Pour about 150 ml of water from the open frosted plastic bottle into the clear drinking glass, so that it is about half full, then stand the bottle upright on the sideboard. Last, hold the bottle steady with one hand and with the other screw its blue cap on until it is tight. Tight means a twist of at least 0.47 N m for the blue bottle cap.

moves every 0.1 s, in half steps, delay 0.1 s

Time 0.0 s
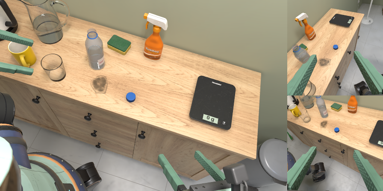C560 R533621280473564572596523515080e547634186 L441617338580558518521502402080e363645336

hold
L498482520500498500500
L495452553500496500500
L493454579498494499500
L494484596498494499500
L498520598501494498500
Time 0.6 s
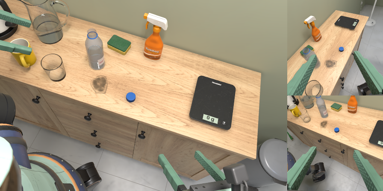C560 R533621280473564572596523515080e547634186 L440609350579558520524501403080e363639340

L502550592501492498500e499538475
L505568581e499546468
L509580574502494501500e498544464
L511586566502494501500e497542461
L516590559500494500500e500542465
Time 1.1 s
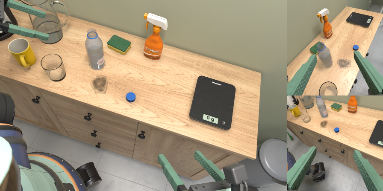C560 R533621280473564572596523515080e547634186 L441625373579557524528501404080e363647334

L517592555501494498500e503538468
L520594550501494498500e505534470
L522596546e507530475
L523598542500496500500e510528480
L516572530500496500500e508520486
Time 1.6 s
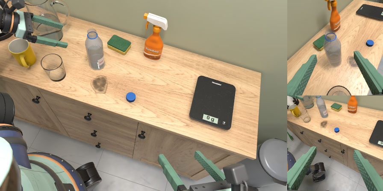C560 R533621280473564572596523515080e547634187 L446650387578556527532500405080e364657326

L507532512
hold
hold
L504504499
L522532504e494494498
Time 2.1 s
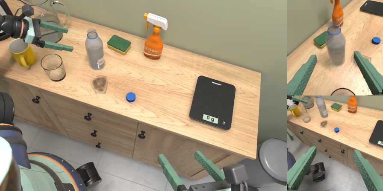C560 R533621280473564572596523515080e547634186 L448656390578556528534500406080e365659325

L540564512e483474501
L548578514502500501500e478456512
L548578514e483448528
L552574516e493442546
L553566518e506454556
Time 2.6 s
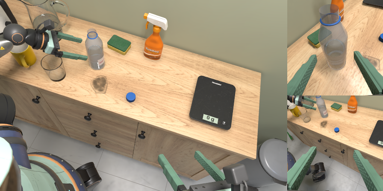C560 R533621280473564572596523515080e547634186 L459674394578556528534500406080e361651328

L547552516
L540540514
L530528511
L525522507500502500500
L515512505
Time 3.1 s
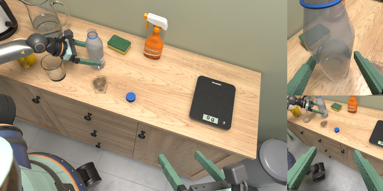C560 R533621280473564572596523515080e547634187 L470686398578556528534500406080e365645340

hold
hold
L498500499500500500495
hold
L500500500500500500495
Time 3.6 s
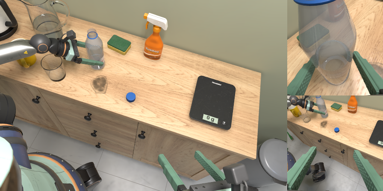C560 R533621280473564572596523515080e547634187 L471687398578556528534500406075e366645342

hold
L500500500500500500495
hold
L500500500500500500495
hold
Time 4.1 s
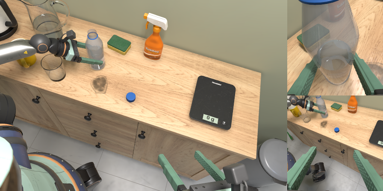C560 R533621280473564572596523515080e547634187 L471687398578556528534500406065e366645342

L500500500500500500495
hold
hold
L501474498
L496448493498500499500e492494491
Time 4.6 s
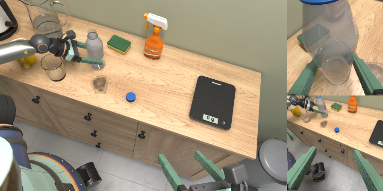C560 R533621280473564572596523515080e547634187 L471686398578556528534499406064e366645342

L479442466490502497500e480502469
L459452435479506494500e471508445
L448472417473508492500e465508429
L444488410471510491500e462488426
L441496405469510493500e458464425
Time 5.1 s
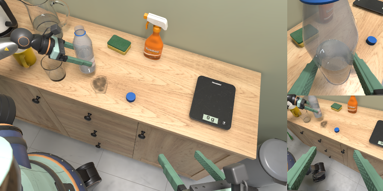C560 R533621280473564572596523515080e547634187 L462675384581556515529483406064e360645331

L442496407471510493500e462450430
L446498417473510492500e467432442
L452498423475508493500e474392463
Re500496500 L453496425475508494500e487354488
L452496425475508494500e507346506
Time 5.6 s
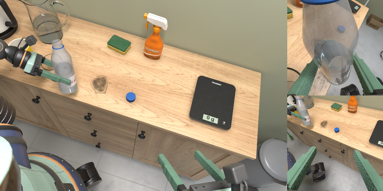C560 R532621280473564572596523515080e547634187 L448674361585552495519459411064e350628314

L452496425473508494500e521362515
L459498435471506493500e523412520
L471502452467504492500e517460526
L484508468464502493500e516486543
L494510484464500495500e519498556
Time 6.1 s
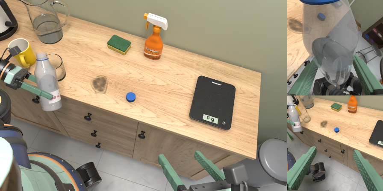C560 R533621280473564572596523515080e547634186 L437674345588543477512435425064e354599318

L500510492464500495500e515510555
L502510494464500495500
L499506496464500495500
L499504496464500495500
L502498494466500496500
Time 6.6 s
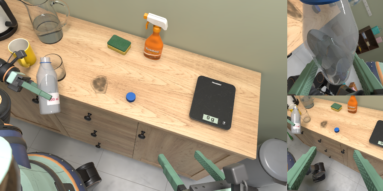C560 R533621280473564572596523515080e547634186 L437677343589528465508413451064e358602331

L502496492468500497500
L500496494478500498500
hold
L500498500
hold
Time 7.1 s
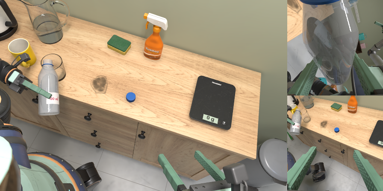C560 R533621280473564572596523515080e547634186 L438677342590517460505405470064e360605338

hold
hold
hold
hold
hold
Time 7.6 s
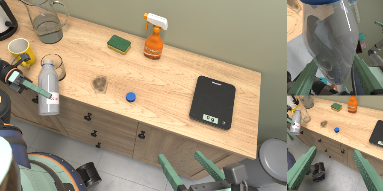C560 R533621280473564572596523515080e547634186 L438677342590518460505405469064e360605338

hold
hold
hold
hold
hold
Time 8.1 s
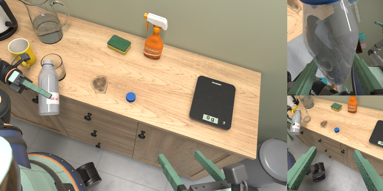C560 R533621280473564572596523515080e547634186 L438677342590518460505405469064e360605338

hold
hold
hold
hold
hold
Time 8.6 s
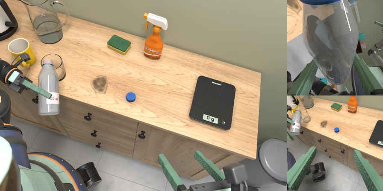C560 R533621280473564572596523515080e547634186 L438677342590518460505405469064e360605338

hold
hold
hold
hold
hold
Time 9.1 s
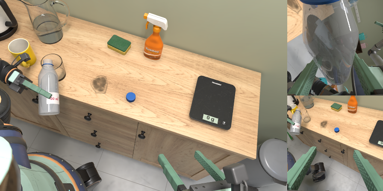C560 R533621280473564572596523515080e547634186 L438677342590518460505405469064e360605338

hold
hold
hold
hold
L499496504490500499500
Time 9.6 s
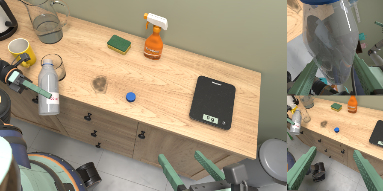C560 R533621280473564572596523515080e547634186 L438677342590518460505405469064e360605338

L498494508480500496500
L498490506476500495500
L500488500478500498500
L501488498484500499500
L500490500490500499500
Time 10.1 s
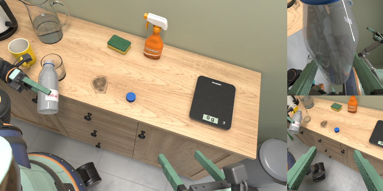C560 R533621280473564572596523515080e547634186 L437675343590508458502401486064e362607341

L500490500492500498500
L500490500494500498500
L500490500494500498500
L500490500494500498500
L500494500496500499500
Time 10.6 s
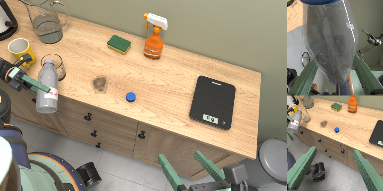C560 R533621280473564572596523515080e547634186 L437672343590504457501400493064e362607342

L500494500496500499500
L500494500
L500496500498500501500
L501496498
L501496498498500499500
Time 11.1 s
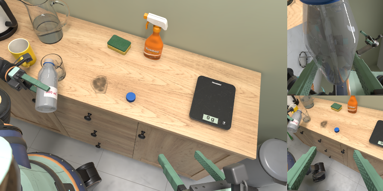C560 R533621280473564572596523515080e547634186 L437671343590502457501400496064e363607342

L500496500
L499496502498500499500
L500496500498500499500
L500498500498500499500
L500498500498500499500
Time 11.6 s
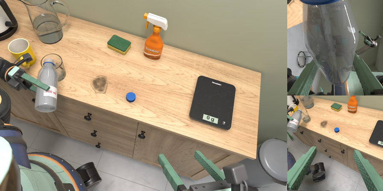C560 R533621280473564572596523515080e547634186 L437670343590501457500400498064e363607342

L500496500498500499500
hold
L500496500498500499500
hold
L500498500498500499500
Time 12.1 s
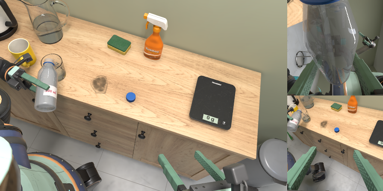C560 R533621280473564572596523515080e547634186 L437670343590500457500400500064e363607343

L500496500
L500496500498500499500
hold
L500498500498500499500
L500496500
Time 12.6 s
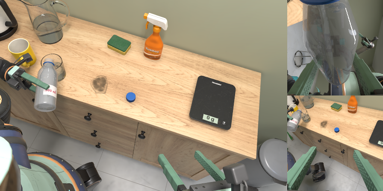C560 R533621280473564572596523515080e547634186 L437669343590499457500400502064e363607343

L500496500498500499500
L500496500
L500498500498500499500
L500496500
L502496501498500499500
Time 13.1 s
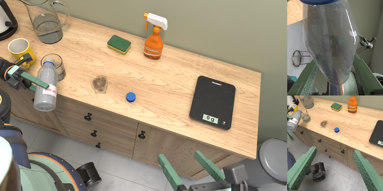C560 R533621280473564572596523515080e547634186 L437668343590498457499400504064e363607343

hold
L500498500498500501500
hold
L500498500
L500504500504500499500
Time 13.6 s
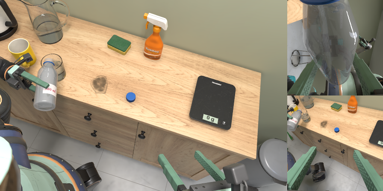C560 R533621280473564572596523515080e547634186 L437668343590497457500400505064e363607343

L501514498512500502500
L501526498522500502500
L499534498530500503500
L498532499534500504505
L499522502532500505500
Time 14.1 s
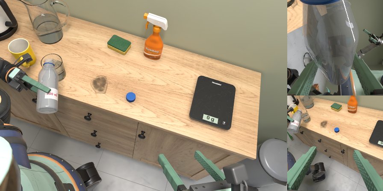C560 R533621280473564572596523515080e547634186 L437674343590507458502401487064e362607342

L499510502520500504500
hold
hold
hold
hold
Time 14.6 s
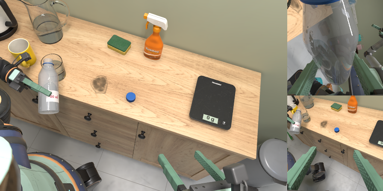C560 R533621280473564572596523515080e547634186 L437676343590514459504403475064e361606340

hold
hold
hold
hold
hold
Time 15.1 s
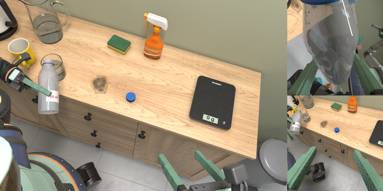C560 R533621280473564572596523515080e547634186 L437676343590514459504403475064e361606340

hold
hold
hold
hold
hold
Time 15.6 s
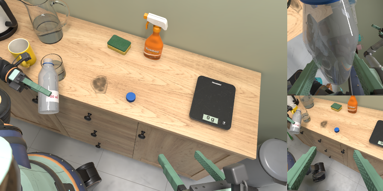C560 R533621280473564572596523515080e547634186 L437676343590514459504403475064e361606340

hold
hold
hold
hold
hold
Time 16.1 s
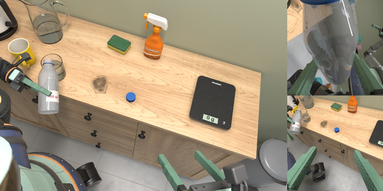C560 R533621280473564572596523515080e547634186 L437676343590514459504403475064e361606340

hold
hold
hold
hold
hold
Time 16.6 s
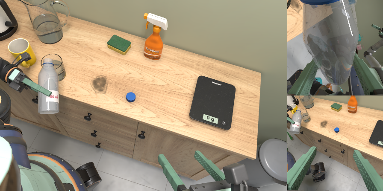C560 R533621280473564572596523515080e547634186 L437676343590514459504403475064e361606340

hold
hold
hold
hold
hold
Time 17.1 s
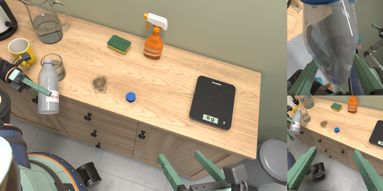C560 R533621280473564572596523515080e547634186 L437676343590514459504403475064e361606340

L501504504516500501500
L500506508532500503500
L498504508536500505500
L498502506536500505500
L500496506536500505500
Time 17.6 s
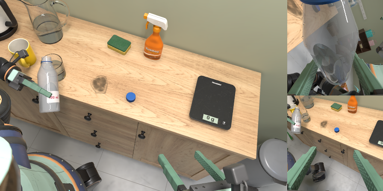C560 R533621280473564572596523515080e547634186 L437677344589526463507411455064e359603336

L499492504536500505500
L499490504536500505500
L500488506536500505500
L510486509537502503500e500470473
L526486510535504502500
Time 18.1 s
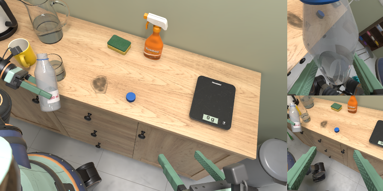C560 R533621280473564572596523515080e547634186 L437675346588542475511433427064e356597325

L562492510529506500500
L591498509523510499500
L605500506520512498500
L609500506520512498500
L609500506520510498500
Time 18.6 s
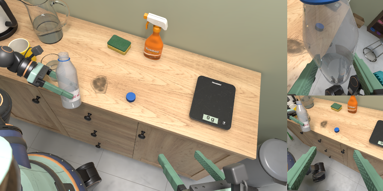C560 R533621280473564572596523515080e547634186 L458674348585547479504453412064e359598332

L607500505517510499500
L607502505517512499500
L605502506517512499500
L593502505513508498500
L578500505511506497500
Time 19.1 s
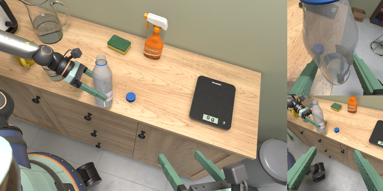C560 R533621280473564572596523515080e547634186 L487674349583551478494468405064e375606356

L570500504511506497500
L559500505509506498500e553518533
L549498504507504498500e537518524
L545496503507504498500e530522519
L544496501507506498500e526534516
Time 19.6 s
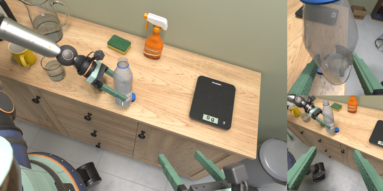C560 R533621280473564572596523515080e547634186 L503675350582552477488477403064e389611367

L544500501506506500500
L544498505507504498500
L547498512509500498500e512644487
L552498507509502498500e533624487
L553500503509504498500e548588492
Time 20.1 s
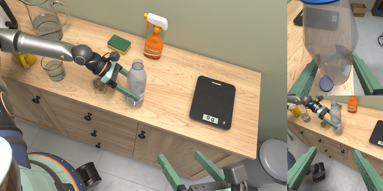C560 R532621280473564572596523515080e547634186 L515675351582553477483484403064e394635368

L564500503511506497500
L587500503515510498500
L598508500517512499500
L592524500517510499500
L563536500513508500500
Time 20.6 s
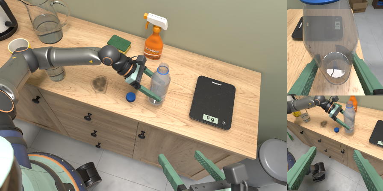C560 R533621280473564572596523515080e547634186 L536677352580555477475496403064e416656365

L529542500
L508542502
L499532502
L498520499
L498510499
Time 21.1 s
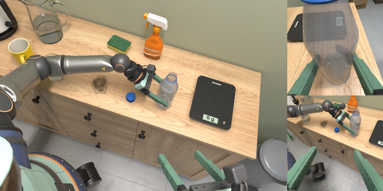C560 R533621280473564572596523515080e547634186 L543686352580555477473500404064e424662362

hold
hold
L498510501499500502516
hold
hold
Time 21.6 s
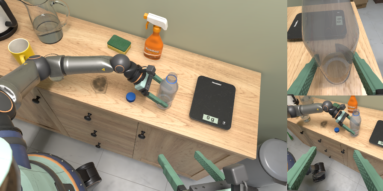C560 R533621280473564572596523515080e547634186 L542687352580556478473500404073e424662362

hold
hold
hold
L479488506
L445466517
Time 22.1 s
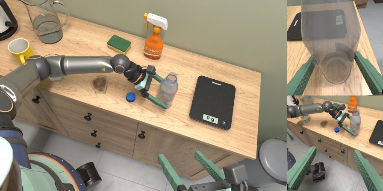C560 R533621280473564572596523515080e547634186 L542687352580556477473500404080e424662362

L419450526498498501500
L413446526496494507500
R503512518502502499500 L426460517488486519500
R507534552506504493500 L450484508478474537500
R509552576509504492500 L468502501473466548500
